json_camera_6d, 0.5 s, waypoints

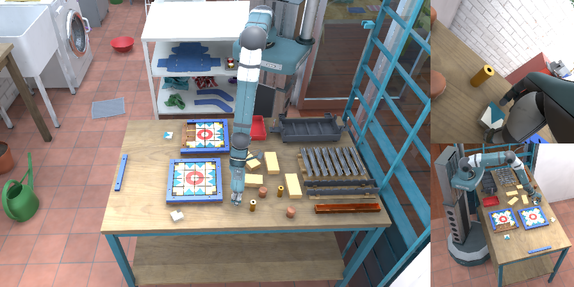R 84 212 1275, -7 71 70, -12 69 -71, 31, tips 15 14 125, 15 77 125, 6 44 74. Base. Camera 1067, 0 -72 -70
{"arm": {"position": [0.084, 0.212, 1.275], "rotation": [0.990, 0.132, -0.039, -0.120, 0.691, -0.713], "gripper": 0.031, "thumb": [0.015, 0.014, 0.125], "index": [0.015, 0.077, 0.125], "middle": [0.006, 0.044, 0.074]}, "base": [0.000, 0.000, 0.000]}

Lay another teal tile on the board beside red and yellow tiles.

{"arm": {"position": [0.084, 0.218, 1.281], "rotation": [0.991, 0.129, -0.040, -0.119, 0.691, -0.713], "gripper": 0.020, "thumb": [0.015, 0.021, 0.125], "index": [0.015, 0.069, 0.125], "middle": [0.006, 0.044, 0.074]}, "base": [0.000, 0.000, 0.000]}
